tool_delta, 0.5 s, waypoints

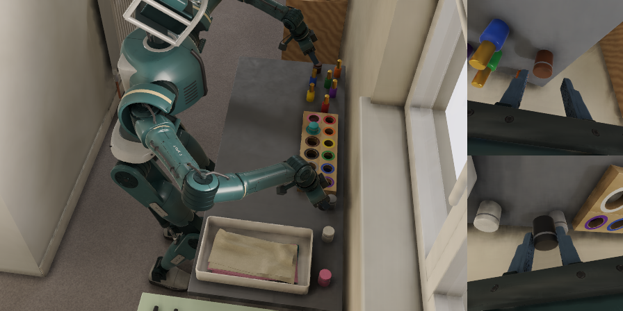R 274 1322 997, 46 88 14, -29 0 96, 33. L 313 1325 1701, 46 88 8, -16 -1 99, 50. Base. Camera 1399, 0 75 67, 100 0 0

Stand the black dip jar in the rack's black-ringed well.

R451687509498500497467 B500500500
